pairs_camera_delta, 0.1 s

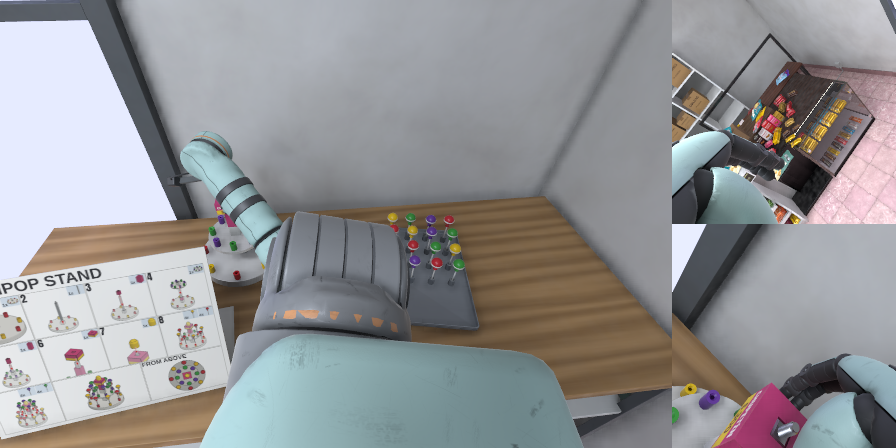R -263 -59 806, -1 74 67, -10 -67 74, 60, tips 12 3 105, 20 75 105, 6 75 106. L -447 311 -167, -1 72 69, 100 7 -6, 81, tips 13 10 103, 18 -89 104, 3 -90 105. Base. Head -85 44. Camera 718, 0 -72 -69

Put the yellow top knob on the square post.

R: position x=+1 y=-13 z=-13 rotation rx=+0.0 ry=+0.1 rz=+0.0 grip=-3 thumb thumb_x=+0 thumb_y=+2 thumb_z=+0 index index_x=+0 index_y=-3 index_z=+0 middle middle_x=+0 middle_y=-3 middle_z=+0 | L: position x=-1 y=+0 z=+0 rotation rx=+0.0 ry=+0.1 rz=-0.1 | base forward=+0 left=+0 turn_left=+0.0
